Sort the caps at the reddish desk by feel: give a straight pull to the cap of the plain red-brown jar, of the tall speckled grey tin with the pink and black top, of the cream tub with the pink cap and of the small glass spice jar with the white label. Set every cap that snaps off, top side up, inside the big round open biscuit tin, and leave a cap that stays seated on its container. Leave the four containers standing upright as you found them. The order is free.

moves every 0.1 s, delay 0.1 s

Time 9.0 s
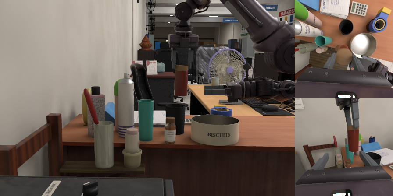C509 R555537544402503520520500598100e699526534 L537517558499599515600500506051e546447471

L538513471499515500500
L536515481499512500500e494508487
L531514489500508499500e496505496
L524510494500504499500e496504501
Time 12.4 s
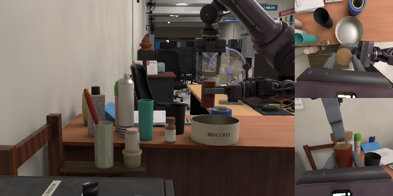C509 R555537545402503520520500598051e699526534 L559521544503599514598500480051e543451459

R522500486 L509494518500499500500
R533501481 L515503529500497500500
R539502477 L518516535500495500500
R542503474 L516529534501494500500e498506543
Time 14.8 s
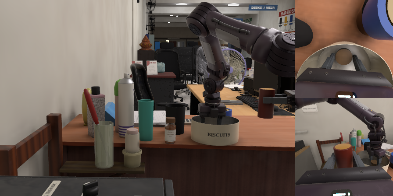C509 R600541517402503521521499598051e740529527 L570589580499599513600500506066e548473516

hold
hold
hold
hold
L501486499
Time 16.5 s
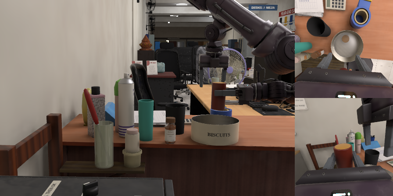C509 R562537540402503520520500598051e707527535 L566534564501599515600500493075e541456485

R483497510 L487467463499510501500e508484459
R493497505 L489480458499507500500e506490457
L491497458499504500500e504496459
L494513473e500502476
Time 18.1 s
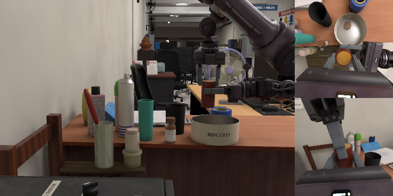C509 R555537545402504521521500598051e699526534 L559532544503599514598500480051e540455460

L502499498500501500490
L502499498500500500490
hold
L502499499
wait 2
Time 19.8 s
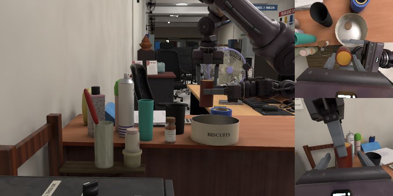C509 R555537545402503521521501598094e699526534 L556531544503599514598500481051e540454460

L464487520500486501500
L465494529501484501500
R502499499 L467501534501482501500
L468504534501482500500
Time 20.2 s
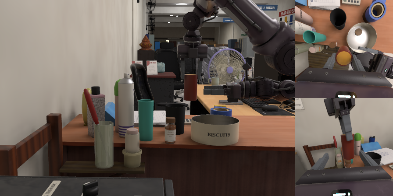C509 R555537545402504521521501598100e699526534 L541527554500599514600500501051e542451468

L468506531501482500500
L468508528501482501500
L470510527501482501500
L471512527501482500500
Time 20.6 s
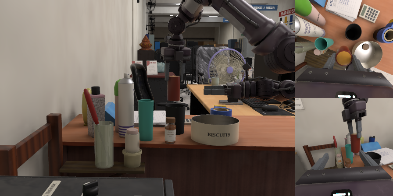C509 R555537545402504521521501598100e699526534 L526530568496599514596500529051e543453484

L472515528501483500500
L473519528500483501500
L478525528500482501500
L486531527501482500500
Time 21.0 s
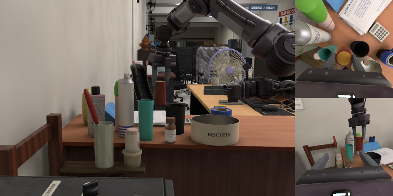C509 R555537545402504521521501598100e699526534 L513538581492599512585500553051e546458501

L493537522501483500500
L499539515501485501500
L502536508501488501500
L503530502501491500500
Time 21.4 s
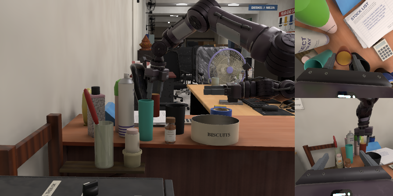C509 R555537545402504521521501598100e699526534 L509554592489599509568501573051e549470515

L503523499501494500500
L502518499501497500500
L502514498
L501510498500499500500
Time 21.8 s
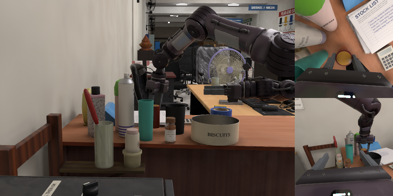C509 R555537544402504521521501598100e699526534 L509566593488599509561500580051e547476517

L502507498
L502505499
L502503499
hold
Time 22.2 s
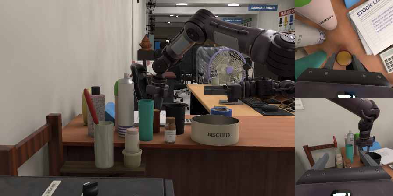C509 R555537545402504521521501598100e699526534 L509571593488599509560500580051e547479518

L501498498
hold
hold
R511500493 L501498499500500500519
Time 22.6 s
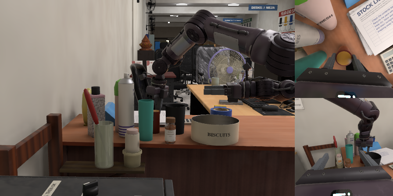C509 R555537545402504521521501598100e699526534 L509571593488599509560500580051e547479518

R522501486 L501496499
R532502481 L502485498
R539502476 L503472497500501500507
R542502474 L506461495499505499500
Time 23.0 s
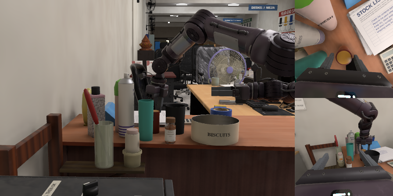C509 R563538540402504521521501598100e707527535 L509569593488599509560500580070e547478517

R543502473 L510455491498509499500
R543504473 L517459480498513499500e502471483
R543503473 L524468468497516498500
R541503474e534499492 L524478459496516498500
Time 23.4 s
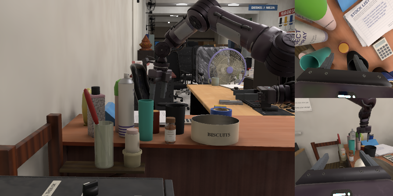C509 R582539528402504521521501598100e724528533 L513551589491599508570501571063e548467511

R537503477 L521488455496517497500
R528502483 L517497452496517497500
R519501488 L514505451496517498500
R509501493 L510518456496516498500
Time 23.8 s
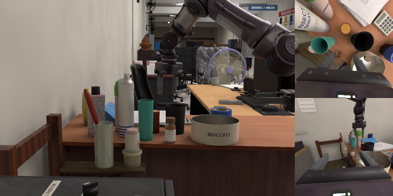C509 R598540518402504521521501598100e738529529 L523545570496600505586501551063e541459493

R503500497 L506528464496514498500e489508482
L503529479497509498500
L501523491499504499500
L501513497
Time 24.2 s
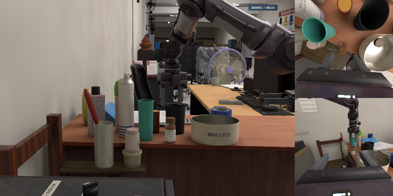C509 R600541517402504521521501598100e740529527 L525555555500600501595500532063e536462483

hold
hold
hold
L501507498
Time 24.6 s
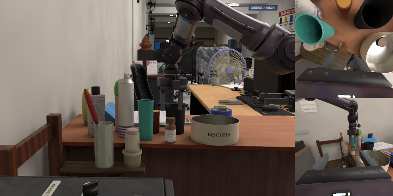C509 R600541517402503521521501598100e740529527 L525559554500600501595500531063e535464483

L500516499499499500500
L500517499
L500514499
L501512498
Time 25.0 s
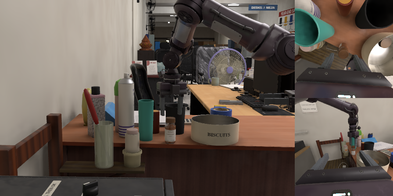C509 R600541517402504521521501598100e740529527 L525564554500600500595500532063e534466485

L501510498
L501506499
hold
hold
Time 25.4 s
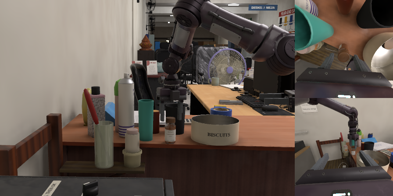C509 R600541517402504521521501598100e740529527 L525569554500600500595500532063e533468486

L501498499500500500460
L501498498500500500460
L500499499500500500460
L500499499
L501499499500500500460
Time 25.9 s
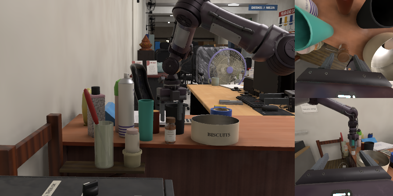C509 R600541517402504521521501598100e740529527 L525569554500600500595500532055e533468486

L501498499500500501460
hold
L501496499
L501492498
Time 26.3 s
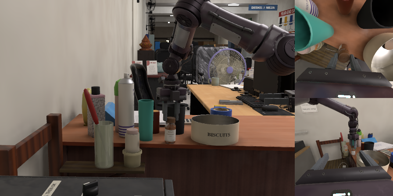C509 R600541517402504521521501598100e740529527 L525569554499600499595501532038e533468486

L501487498
L501485499
L501490499
hold
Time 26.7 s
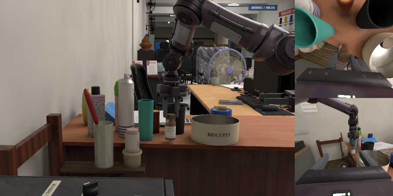C509 R600541517402504521521501598100e740529527 L525566554500600499595501532038e534466485

hold
hold
hold
L502504499501501499500
L502510499
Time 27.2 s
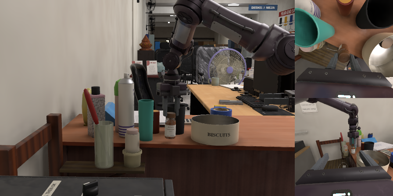C509 R600541517402504521521501598100e740529527 L525565554500600500595500531038e534466485

L501510499
L500506500
L501503499
L501500498
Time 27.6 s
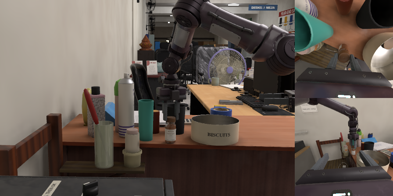C509 R600541517402504521521501598100e740529527 L525569555501600500595500531038e533468486

hold
hold
L501499499500500500519
hold
hold
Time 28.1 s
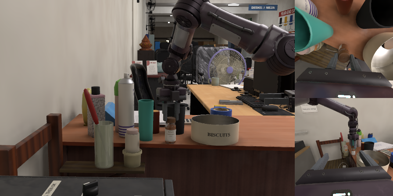C509 R600541517402504521521501598100e740529527 L525569554501600500595499531038e533469486

hold
hold
hold
L501496499
L501485499501501500500
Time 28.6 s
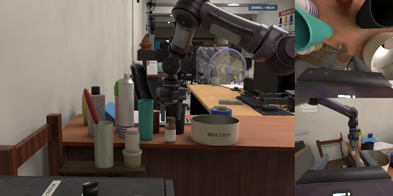C509 R600541517402504521521501598100e740529527 L525569555501600500595499531057e533469486

L499474497501503500511e506486496
L487468491500507501500
L475467485500513501500
L464476480500516500500
